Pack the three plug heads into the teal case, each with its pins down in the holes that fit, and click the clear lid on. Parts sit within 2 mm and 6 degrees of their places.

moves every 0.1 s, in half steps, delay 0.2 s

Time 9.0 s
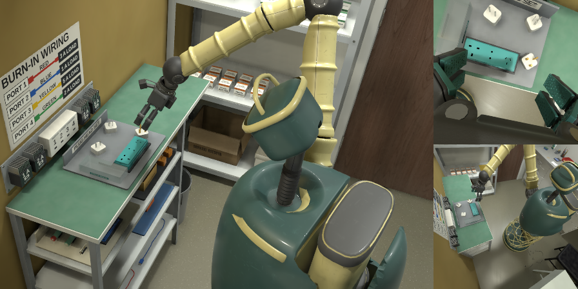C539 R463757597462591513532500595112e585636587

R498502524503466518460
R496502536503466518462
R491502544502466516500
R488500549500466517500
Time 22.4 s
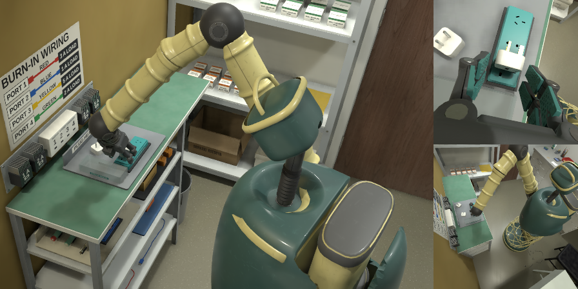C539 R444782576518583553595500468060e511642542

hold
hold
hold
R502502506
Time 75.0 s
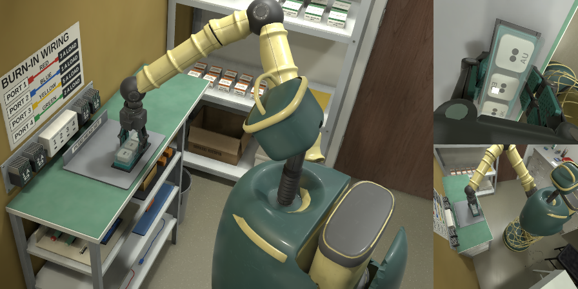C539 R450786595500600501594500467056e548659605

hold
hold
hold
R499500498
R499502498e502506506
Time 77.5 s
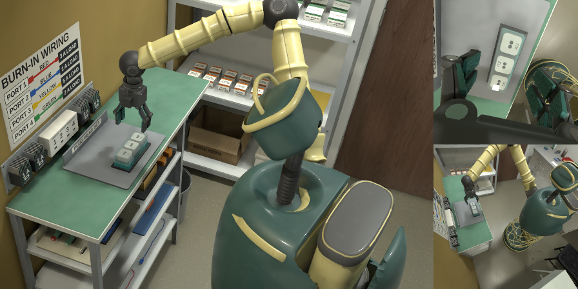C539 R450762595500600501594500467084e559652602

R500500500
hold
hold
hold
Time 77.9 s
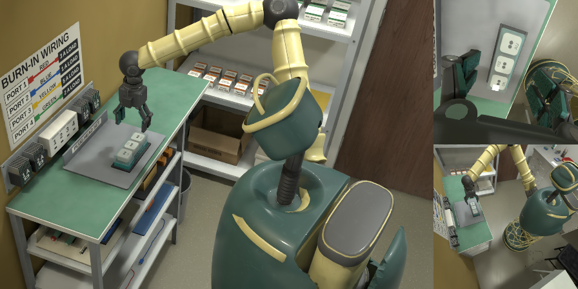C539 R450762595500600501594500467084e559652602

hold
hold
hold
hold
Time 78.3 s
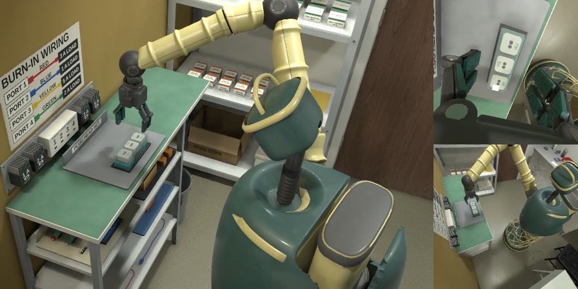C539 R450762595500600501594500467084e559652602

done
